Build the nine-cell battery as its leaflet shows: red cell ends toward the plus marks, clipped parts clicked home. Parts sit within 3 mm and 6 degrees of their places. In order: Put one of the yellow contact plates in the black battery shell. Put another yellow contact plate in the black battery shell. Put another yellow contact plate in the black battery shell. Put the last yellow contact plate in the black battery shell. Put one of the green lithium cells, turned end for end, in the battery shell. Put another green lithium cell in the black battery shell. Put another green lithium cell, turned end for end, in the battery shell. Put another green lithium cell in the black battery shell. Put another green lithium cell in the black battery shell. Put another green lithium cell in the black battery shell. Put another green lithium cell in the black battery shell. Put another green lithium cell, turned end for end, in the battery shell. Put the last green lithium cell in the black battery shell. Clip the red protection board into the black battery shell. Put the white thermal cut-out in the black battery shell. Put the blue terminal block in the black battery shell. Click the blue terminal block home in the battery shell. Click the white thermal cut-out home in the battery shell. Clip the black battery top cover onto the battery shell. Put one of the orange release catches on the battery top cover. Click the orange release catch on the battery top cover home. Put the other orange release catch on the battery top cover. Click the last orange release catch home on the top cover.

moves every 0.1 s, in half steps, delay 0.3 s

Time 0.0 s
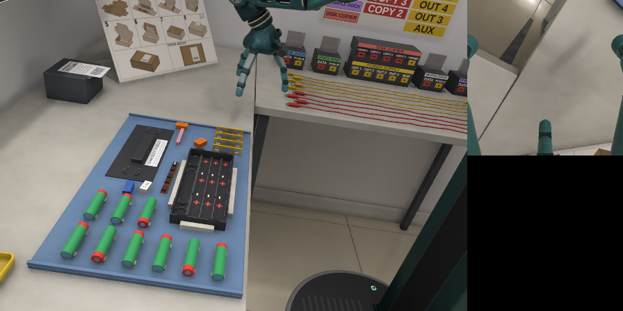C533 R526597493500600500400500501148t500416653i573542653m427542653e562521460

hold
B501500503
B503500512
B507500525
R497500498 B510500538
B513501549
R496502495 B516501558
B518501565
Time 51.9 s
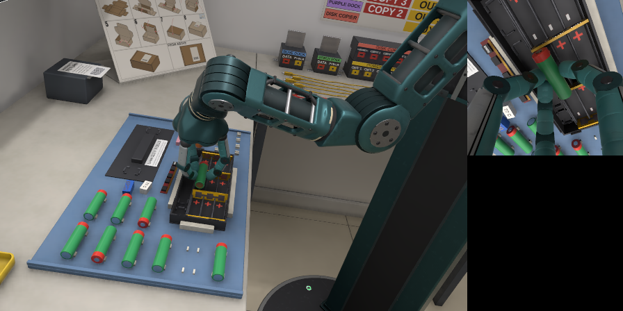C533 R495610401501599512546510412013t500491653i523513655m492504652e566567392

R500500496
hold
R501496503495500501500
R500492504490500501500
R500494504493500500500
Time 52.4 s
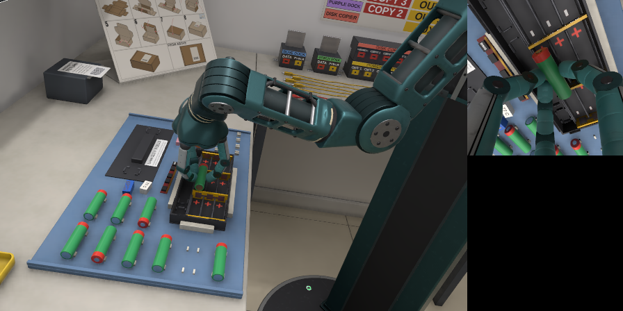C533 R495611400501599512546510412013t500491653i523513655m492504652e566567392

hold
hold
hold
R502504501496500500500
R501510503491500499500
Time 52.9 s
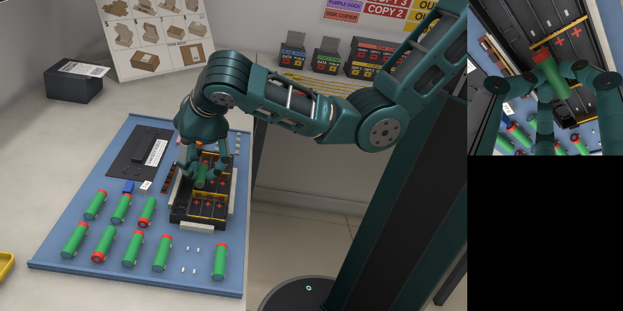C533 R495610401500600507546506411013t500491653i523513655m492504652e567567393

R501512503
R500510500
R501510498
R500508500
R500506500
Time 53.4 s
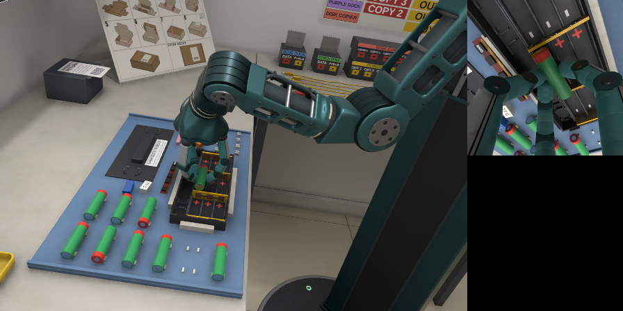C533 R495612401500600503546502411013t500491653i523513655m492504652e567567394

hold
hold
hold
Rt500492498i509505500m494504499
Rm494504500
Rt500492499m494504500
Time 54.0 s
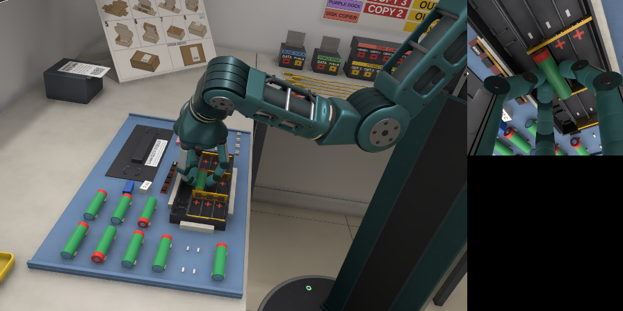C533 R495613401500600503546503411013t500491653i523513655m492504652e567568394

Rt500495501i505503499m495503501
Rt500499501i500500498m499501500
Rt500501501m500500501
hold
Ri500500499
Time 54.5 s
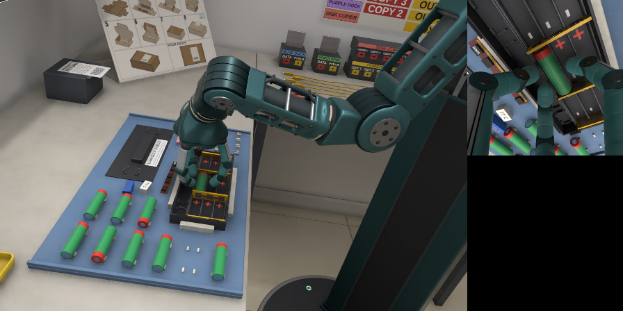C533 R495613401500600503546503411028t500483651i531518655m487508652e567568394

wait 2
R500480496
R498462485
R489468456497500501500
R483484427
R480496409
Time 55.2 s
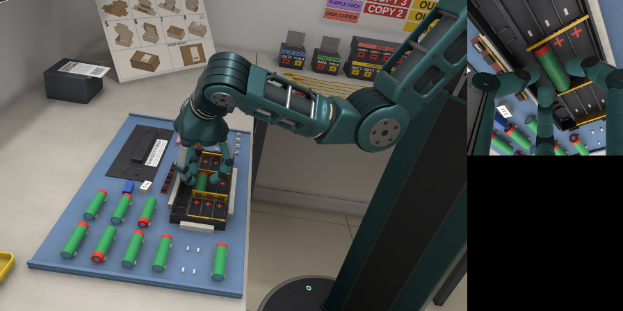C533 R495612400500600503546503411028t500484652i530517653m486508653e567567394

R478500403498500499500
R478500403
R479500406497502501500
R479500411
R482500417497500501500
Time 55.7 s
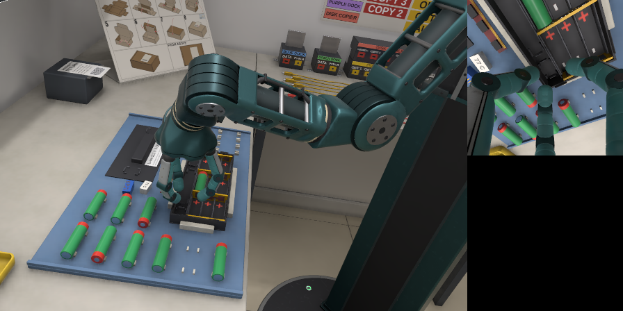C533 R490608381500600502546501411028t500484652i530517653m486508653e560563385

R485500431
R488500449497500501500
R493500473
hold
hold
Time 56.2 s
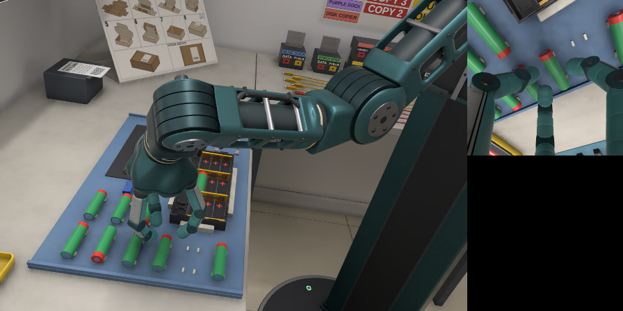C533 R484608356500600500545500411028t500484652i530517653m486508653e551553373

hold
hold
R500510500
R500520500
R500528500
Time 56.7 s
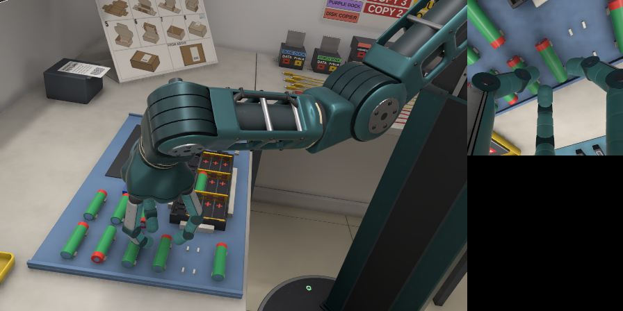C533 R484608354500600500545500411028t500484652i530517653m486508653e549551371

R500530500
R500528500
R501522498500500500500
R501512498
hold
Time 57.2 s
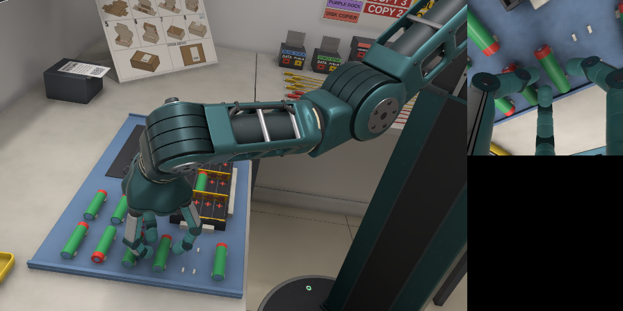C533 R484614354500600500545500411028t500484652i530517653m486508653e549551371

hold
Rt500508500i492495500m507496500
Ri493496501
Ri492496501
Ri492495499
Rt500502500i491495499m502499499
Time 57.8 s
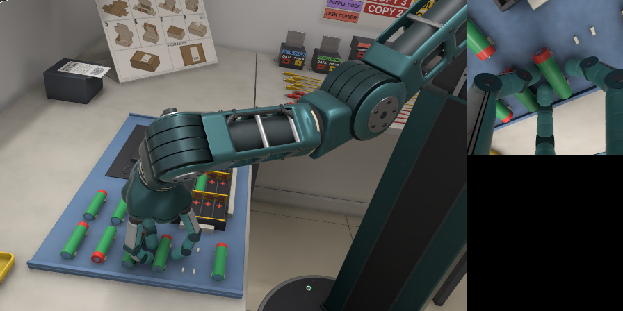C533 R484616354500600500545500411022t500487652i527516653m488507653e549550370

Rt500503500i490494498m503498498
Rt500504499m504498497
Rt500505499m505497497
Rt500505498m506497497
Rt500505497m506496497
hold
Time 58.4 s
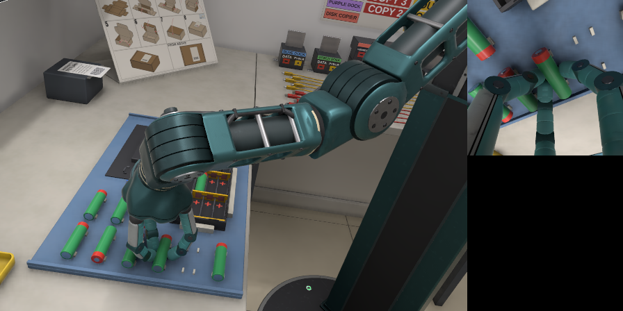C533 R484616354500600500545500411013t500491653i523513655m492505653e549550370

hold
R500482500
R500460504
R506454525
R515460549
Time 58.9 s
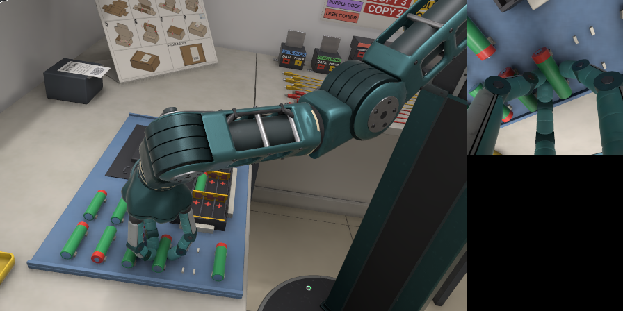C533 R484616354500600500545500411012t500492653i523513655m493504652e549550370

R524476570
R529492585
R529502585
R527504576
R520506561
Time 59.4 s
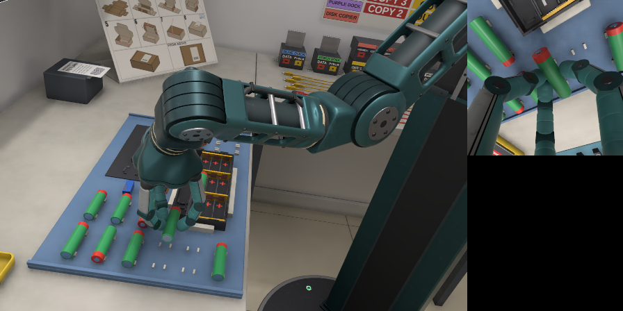C533 R487606364500600499545500411012t500492653i523513655m493504652e554557377

R514510543
R508506521500500500500
R503502506
hold
hold
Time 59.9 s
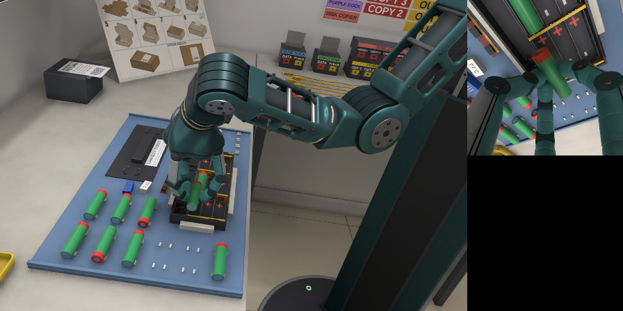C533 R494608382500600499545499411012t500492653i523513655m493504652e563565387

R500506500
R500512500
R500518500498498499500
R500520500
R500518500497500501500
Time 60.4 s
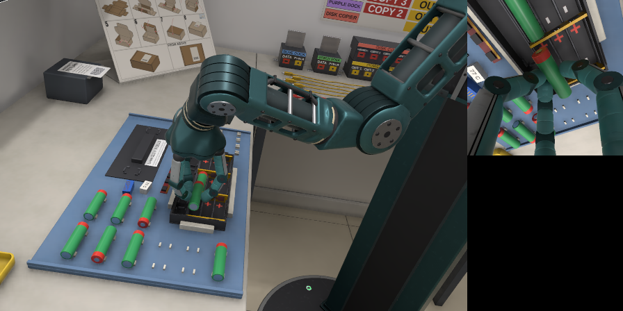C533 R494609383500600499545499411012t500492653i523513655m493504652e563565387

R500512500
R502506501
hold
hold
hold
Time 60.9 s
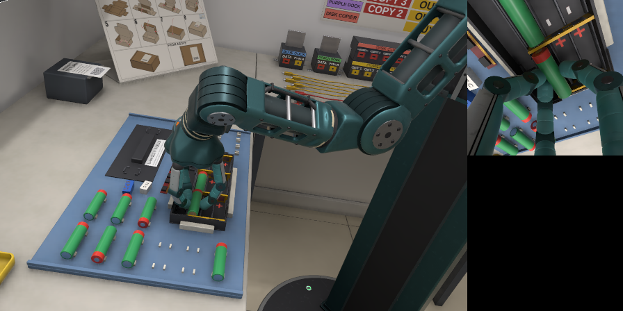C533 R494613383500600497546498411012t500492653i523513655m493504652e564566388

Rt500492499i509505500m494504500
hold
Rt500492499
Rt500494500i505503499m494504500
Rt500498501i500500498m497502500
Rt500500501m499501500
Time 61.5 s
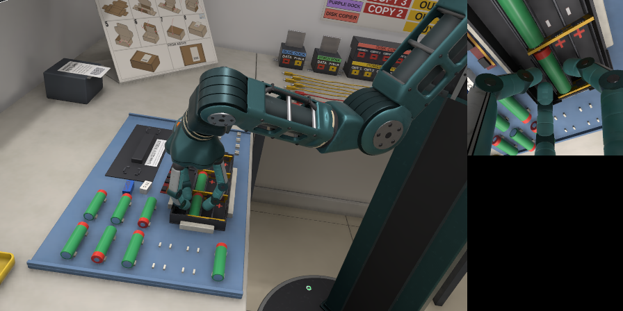C533 R494613383500600498546498411024t500486652i529517655m489506652e564566388

Rt500502501
hold
Ri500500499
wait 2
R492482498498506503500
R482466494498516508500
R465466489494538518500
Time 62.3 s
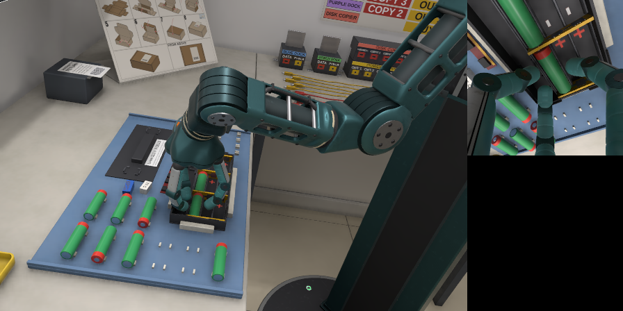C533 R494613383500600498546498411028t500484653i530517653m486508652e564566388

R447476480490560524500
R441484474484572523500
R440488472481576521500
R444492474476578516500
R447494476473578514500
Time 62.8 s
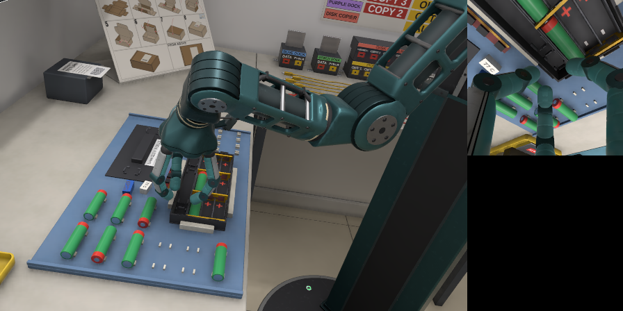C533 R486607380486599495520498402028t500484653i530518652m486508652e559562386

R451494476471578510500
R454494475467576508500
R457494475466576506500
R461496475464576502500
R463498476462576501500
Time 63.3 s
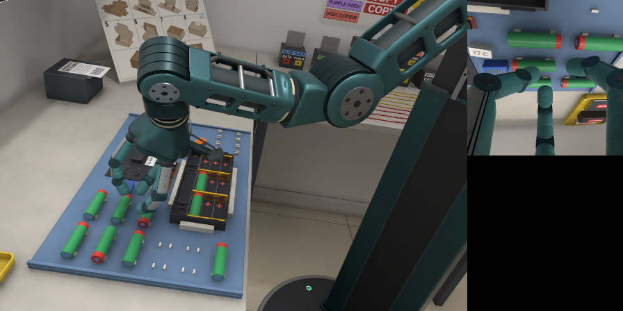C533 R472605374467594492457477412028t500484653i530518652m486508652e545551382

R467498478462574498500
R473498479461572495500
R475498480460574493500
R479500481462574489500
R483500481463574488500
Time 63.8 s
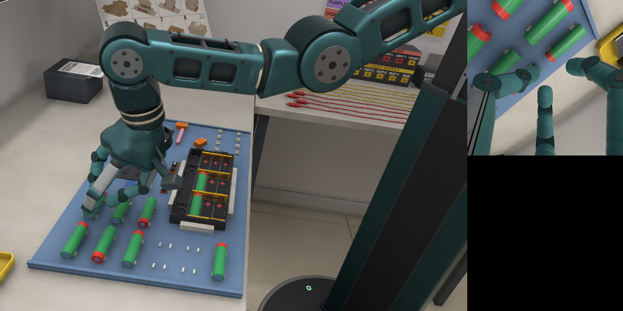C533 R460604366456589489413455481028t500484653i530518652m486508652e534539384

R485502482464574486500
R489502484465574484500
R493502484467574481500
R499504486470574480500
R501504487473576479500
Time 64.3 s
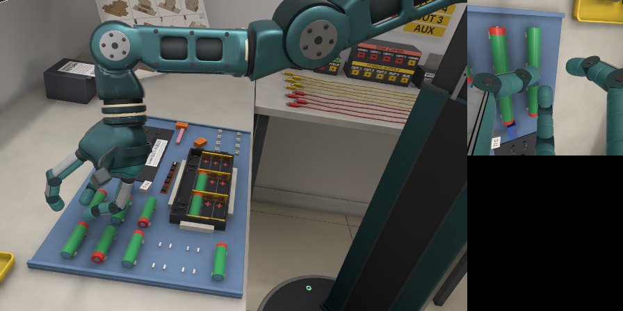C533 R454604361457590490423470556028t500484653i530518652m486508652e529533387

R504506489477576477500
R509506489482576475500
R513506489485576475500
R517506491489574475500
R519506495495570474500
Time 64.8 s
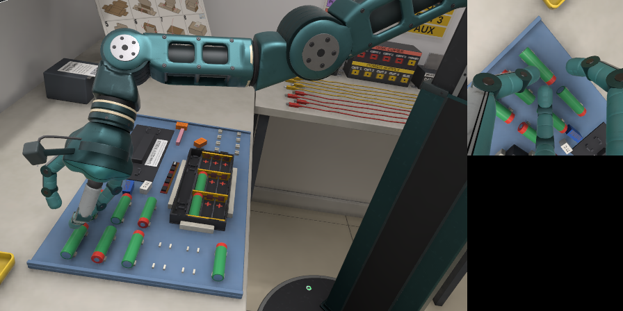C533 R454605357469595492479501598028t500484653i530518652m486508652e532539389

R520506498498558476500
R519506500501544479500
R513504501503526488500
hold
hold
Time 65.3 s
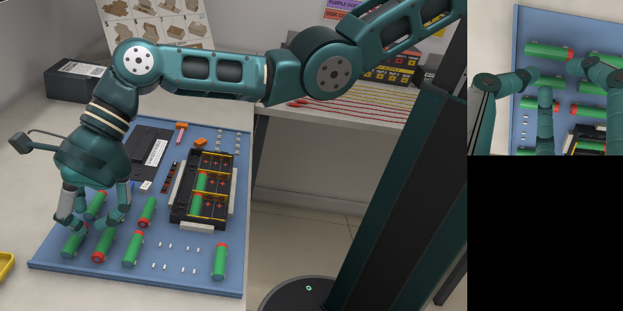C533 R459607356489599498545507589028t500484653i530518652m486508652e537544386

hold
Rt500498500i494496502m493504500
hold
Ri493496501m493504500
Ri491495499m492505500
Ri490494498m491505500
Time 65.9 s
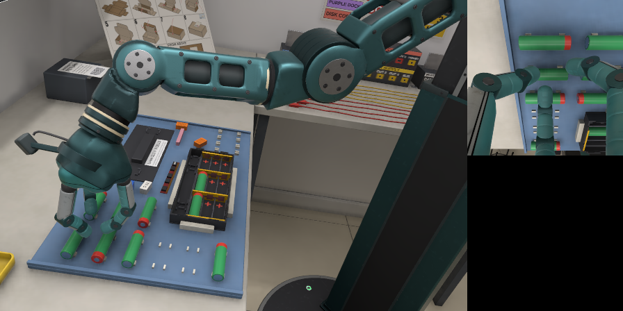C533 R461607356494600500555503583029t500484653i530517653m485509652e538545385

Rm492505501
hold
hold
Rm499501500
hold
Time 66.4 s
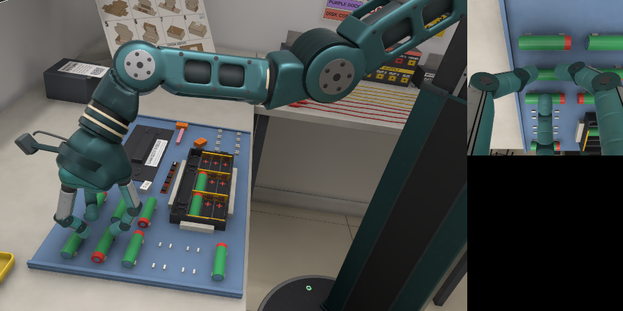C533 R461607356494600500555503583029t500482653i517510653m473516652e538545385

hold
R500510500
R500520500
R500528500501500498500
R501530498
R501528498500498500500
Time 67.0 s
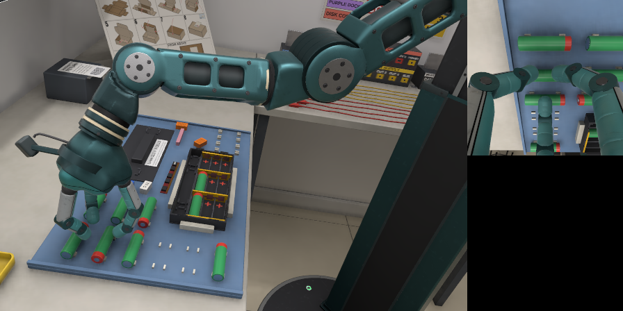C533 R461609356494600500555503583030t500482653i515509652m470517653e538545385

R502522501
R499512502
R500504500
hold
hold
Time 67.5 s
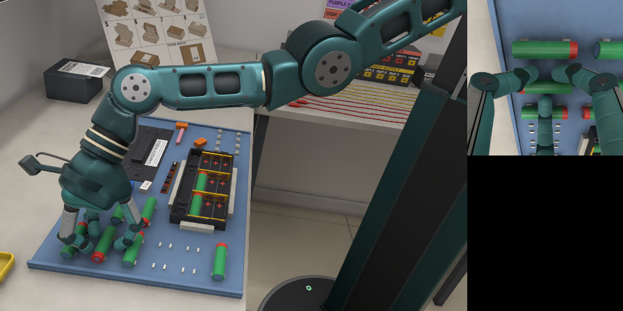C533 R461616356495600500554502584030t500482653i515509652m470517653e536542384

Rt500509500i494496500m508495500
Rm506496502
Rt500508500i494496501
Ri496497500
Rt500502499
Rt500503499
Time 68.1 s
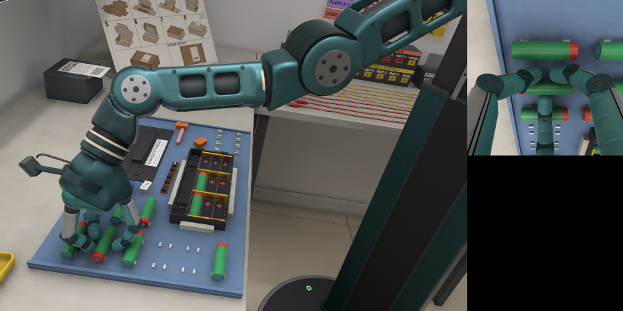C533 R461616356495600500554502584020t500488653i512507653m475515653e535542384

Rt500504498i498499499
Ri497499499
Ri498499499
hold
Rt500502499i499500500
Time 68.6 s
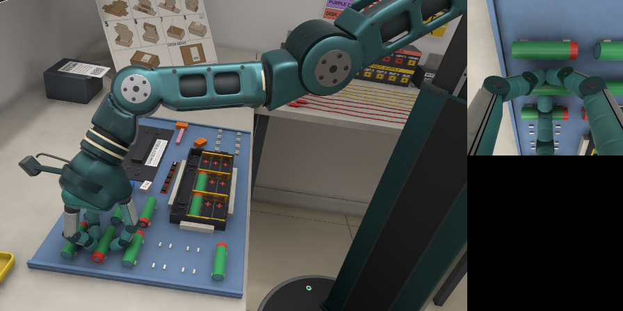C533 R461616356495600500554502584014t500492653i508505653m475514655e535542384

hold
hold
R500500500
hold
hold
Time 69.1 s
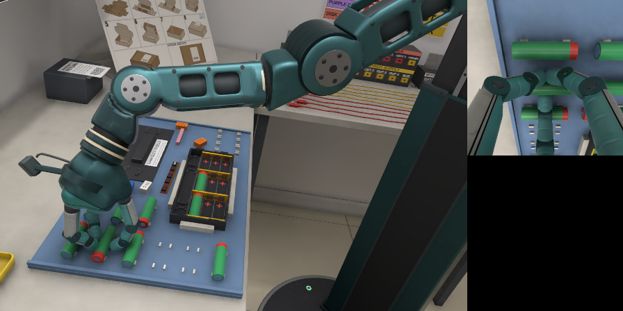C533 R461616356495600500554502584014t500492652i508505653m475514655e535542384

Rt500499500m512493496
Rt500498501
Rt500498501
Ri498499498
hold
Rt500501500i497498497
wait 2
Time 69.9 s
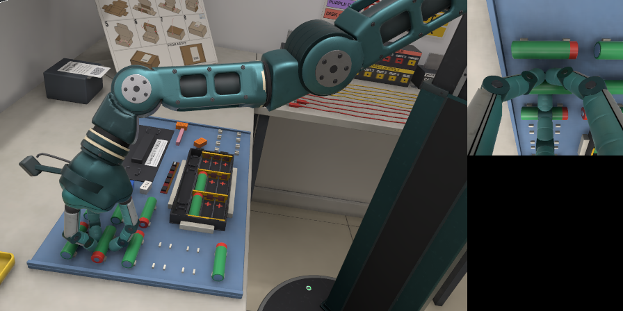C533 R461616356495600500554502584013t500490653i508505653m477513654e536542384

hold
R500474500
R501450503499496502500
R514454520501468510500
R529468541503438518500
R538482553506424525500
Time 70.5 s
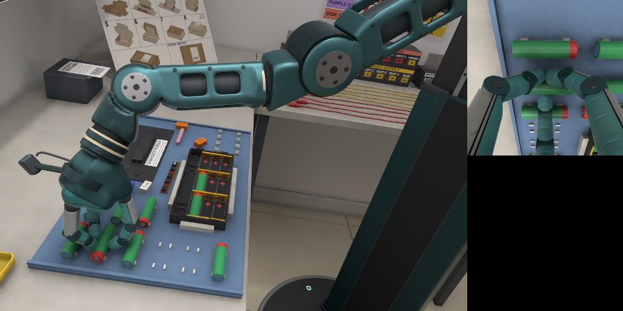C533 R461614356495600500554503584013t500491653i508505652m477513654e536543385

R540490558510420529500
R540496558516420532500
R540498558521422536500
R541498557526424534500
R541496557532428535500
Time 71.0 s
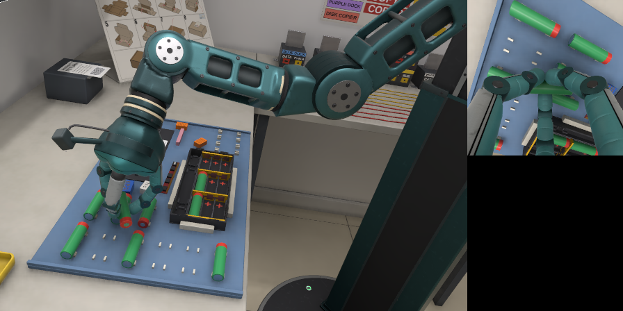C533 R468605366476597498503503600013t500491653i508505652m477513654e547555393

R539496556538430534500
R538498557543432533500
R538500557549434531500
R539500556555438528500
R539500556559440521500
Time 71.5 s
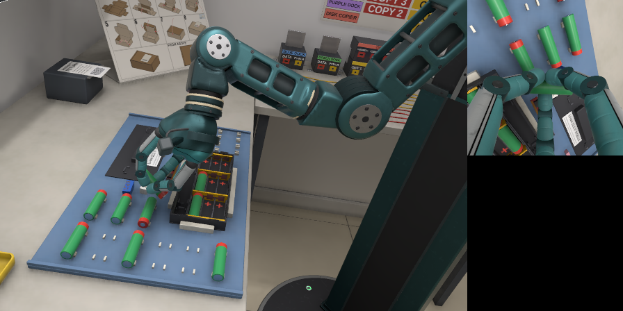C533 R478604382447585496443468576013t500491653i508505652m477513654e562565398

R538502557564440514500
R538504557566442506500
R538504557567442498500
R535506558562440486500
R534510557559440475500
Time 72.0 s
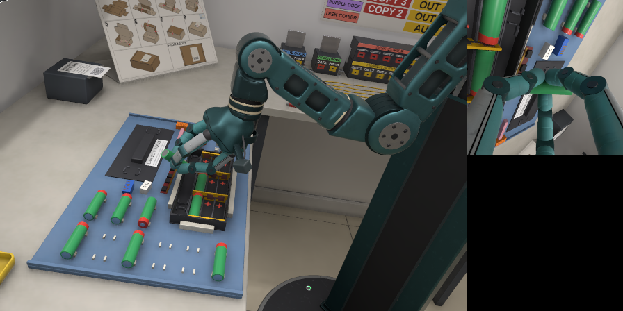C533 R488603397431572500428431507013t500491653i508505652m477513654e578572399

R531512553551440465500
R525514548539444458500
R518518536525454457500
R512518523515468463500
R506512513506484478500
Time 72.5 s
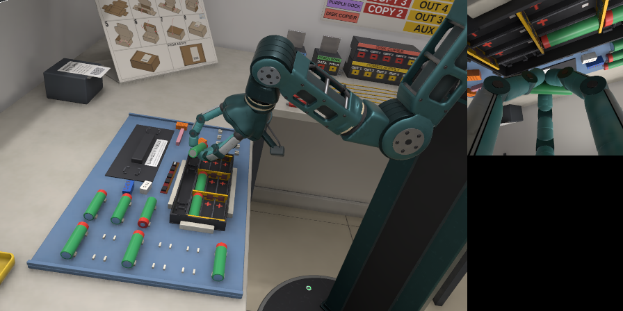C533 R499605412443582503437458435013t500491653i508505652m478513654e583573399

R502504504502494492500
hold
hold
R498506499495502501500
R497514498490504501500
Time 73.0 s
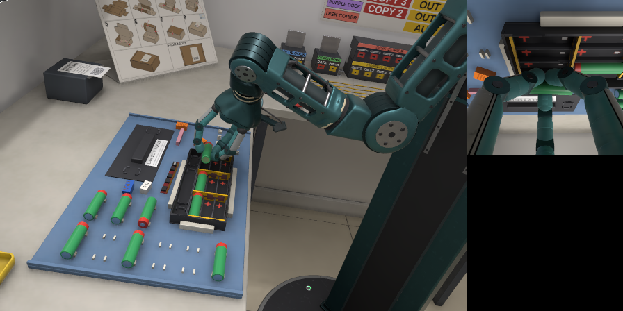C533 R503609418466594501449483416013t500491653i508505652m478513654e576571400

R498516499
R500510500497500501500
R501506503
R501502505
R500500507
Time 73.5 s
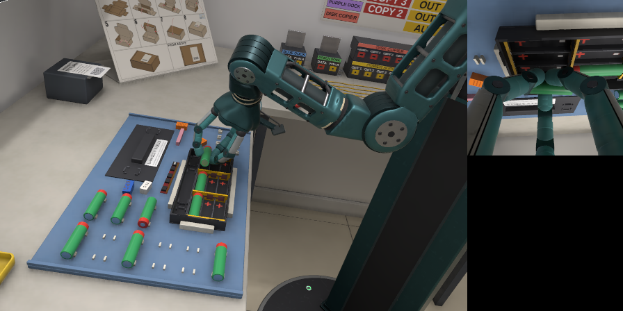C533 R502611417466594498447479417013t500491653i508505652m478513654e576571401

R500500507
hold
R500498500502500501500
R500494496506500501500
R500492496510500499500
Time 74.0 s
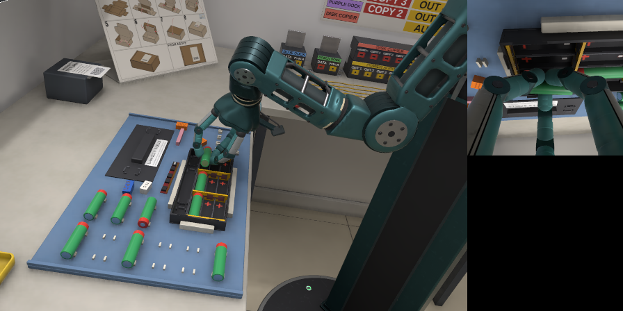C533 R502612419466594497448479417013t500491653i508505652m478513654e577571401

R500494496507500500500
hold
R500500500
hold
hold
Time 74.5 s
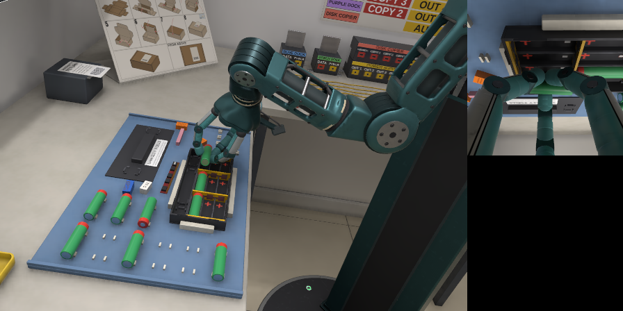C533 R502611418466594502448483416013t500491653i508505652m478513654e577571400

hold
R501506498505500499500
R501510498508500498500
R501510498
R500510500
R500510500
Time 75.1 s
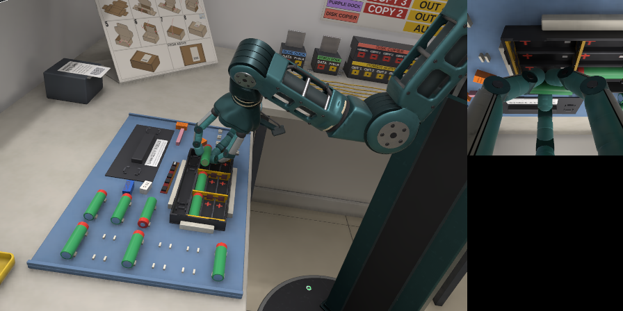C533 R502611418466594504448484416013t500491653i508505652m478513654e577571400

R502508501
hold
Rt500501499i499499501
Rt500502498
Ri497498501
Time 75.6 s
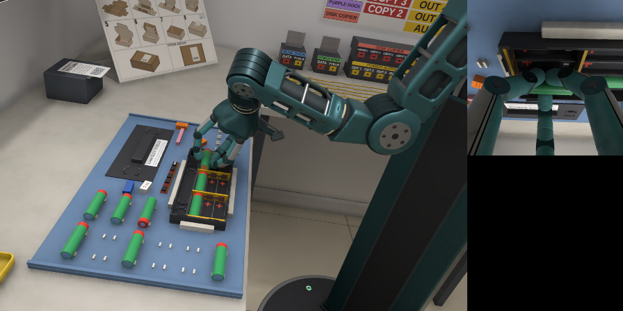C533 R502614418466594506448486416013t500491653i508505652m477513654e577571400

R498502499t500504498
hold
Rt500505498i497498499
hold
hold
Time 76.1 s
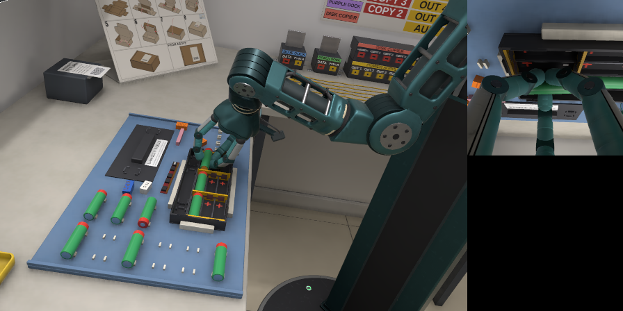C533 R503614418466594506448486416012t500491652i507504653m477513654e577571400

Rt500490500i506504500m491505500
Rt500492499m492505500
Rt500492498
Rt500497500i508505501
Rt500501501i510506503m501500500
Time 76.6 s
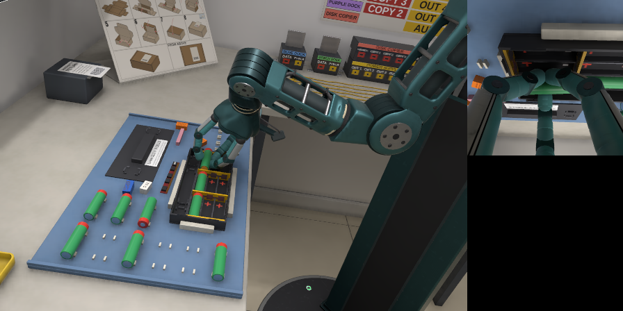C533 R503614418466594506448486416013t500491652i507504653m476514655e577571400

Ri511507504m502499500
R498502499t500503501i507504504
R498502499i500500502m502499500
Ri495497501
Ri493496500
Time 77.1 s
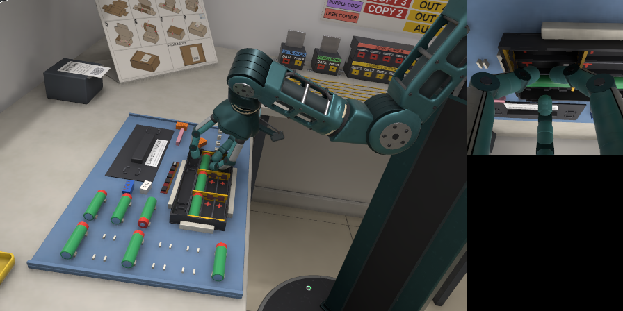C533 R503614418466594506448486416027t500484652i513508652m470517655e577571400

Rt500499500i490494497
Ri488493494
Ri491495495
Ri495497496
Ri498499497
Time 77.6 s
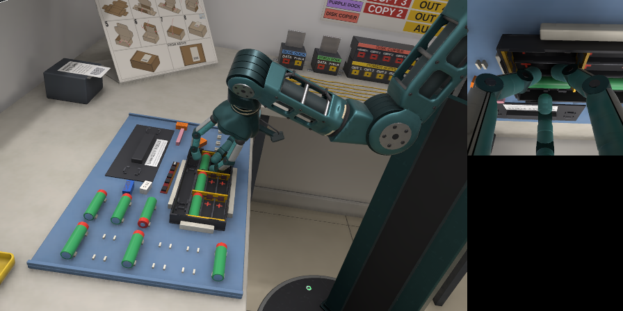C533 R503614418467594505448486416026t500486652i515509656m472516655e577571400

Ri501501498
Ri502501499
Ri503502500
hold
Ri502501502
Ri499499502
Ri495497501
Ri494496500
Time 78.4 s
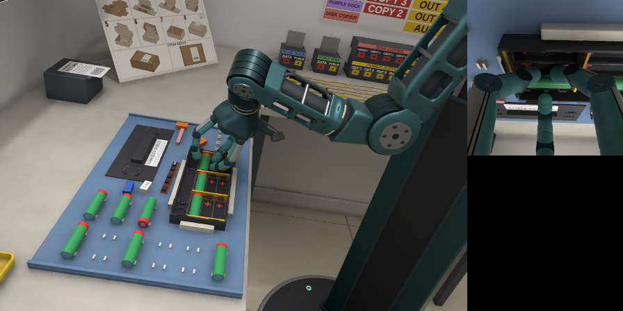C533 R502614418466594506448486416026t500485653i515508654m472516655e577571400

Ri492495498
Ri491495496
Ri493496496
Ri497498497
Ri500500498
Ri502501499
Ri502501499
Ri501501498
Ri499500498
Ri497498499
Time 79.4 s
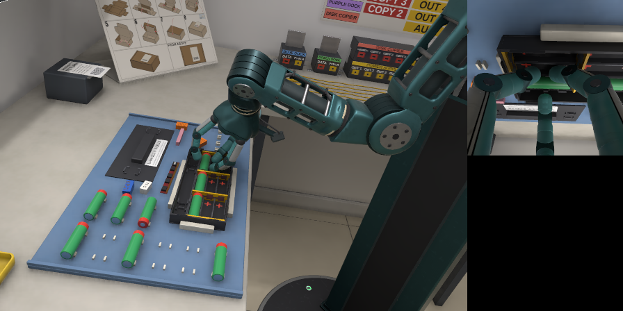C533 R503614418467594505448486416025t500485653i513508654m472516655e577571400

Ri495497500
Ri494496500
Ri494496500
Ri493496500
Ri494496499
Ri494497497
